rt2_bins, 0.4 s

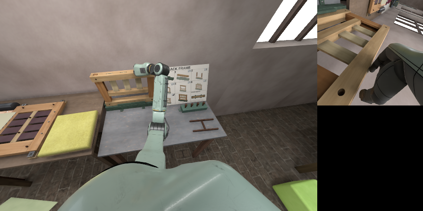R 726 -414 400, 80 -50 -34, 50 86 -9, 34, tips 19 19 149, 19 93 150, 8 52 89, -13 48 80. Base. Head -40 50. Camera 88 -49 833, 49 -41 -77, -64 -77 0

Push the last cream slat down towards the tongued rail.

0 128 128 124 128 128 128 179 128 128 128 129 128 128 128 128 128 128 128 128 128 128 128 128 128
